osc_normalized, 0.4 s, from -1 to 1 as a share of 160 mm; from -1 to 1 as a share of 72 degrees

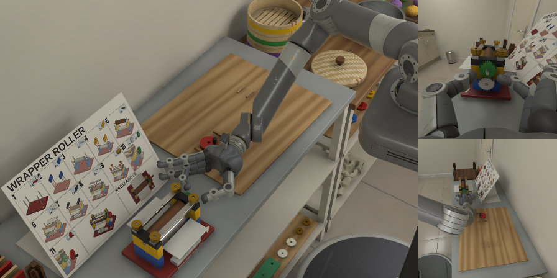R 513 344 95, 12 99 -6, 99 -12 0, 40, tips 0 -33 168, 30 120 161, 0 30 164, -30 125 157. Base. Camera -48 1265 1397, 34 -61 -71, -88 -47 -2

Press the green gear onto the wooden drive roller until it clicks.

[0.008, 0.059, -0.004, -0.002, 0.006, -0.022, 0.35, 0.000, -0.012, 0.010, 0.000, 0.004, 0.002, 0.000, -0.002, 0.002, 0.000, -0.001, -0.008, 0.000, 0.000, 0.000]
